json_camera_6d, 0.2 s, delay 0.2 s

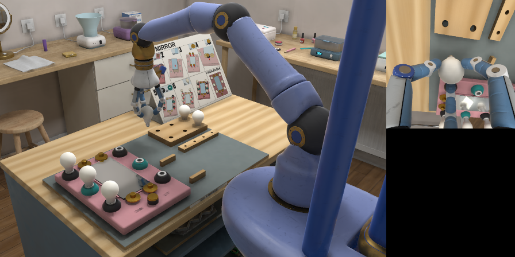R -154 -60 1321, 0 89 46, 42 42 -80, 38, tips 0 -26 146, 24 14 146, -25 14 146. Base. Camera 696, 1 -89 -46
{"arm": {"position": [-0.154, -0.060, 1.321], "rotation": [0.906, -0.195, 0.375, 0.423, 0.416, -0.805], "gripper": 0.038, "thumb": [0.000, -0.026, 0.146], "index": [0.024, 0.014, 0.146], "middle": [-0.025, 0.014, 0.146]}, "base": [0.000, 0.000, 0.000]}

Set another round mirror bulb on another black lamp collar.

{"arm": {"position": [-0.185, -0.039, 1.280], "rotation": [0.726, -0.313, 0.612, 0.688, 0.328, -0.647], "gripper": 0.023, "thumb": [0.000, -0.019, 0.144], "index": [0.017, 0.009, 0.144], "middle": [-0.018, 0.010, 0.143]}, "base": [0.000, 0.000, 0.000]}
